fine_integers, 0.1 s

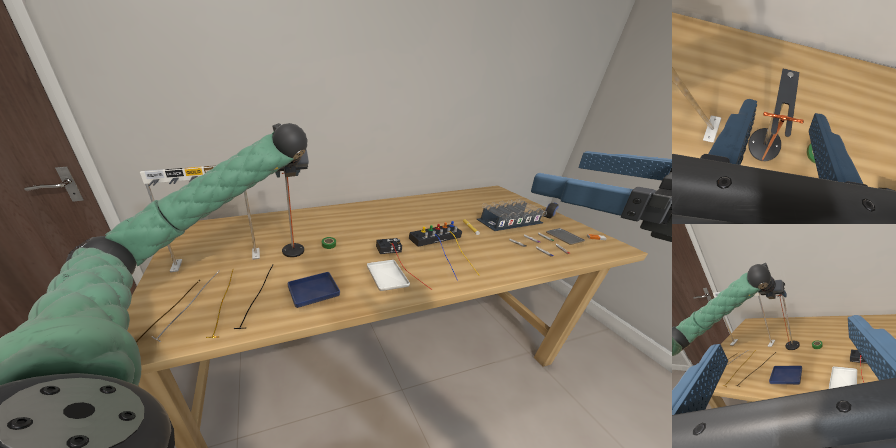R 531 -5 532, 40 92 -7, 92 -39 5, 110. L 766 663 345, 50 58 -64, 75 -66 0, 49. Camera 137 54 630, 73 48 -49, 55 -83 0
53130,-477,53162,-15523,-10742,-14882,11000,76634,66254,34463,-23308,-10605,-10942,4900

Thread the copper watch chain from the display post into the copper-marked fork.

53101,-503,53175,-15506,-10737,-14900,11000,76888,66552,34108,-23304,-10595,-10973,4900
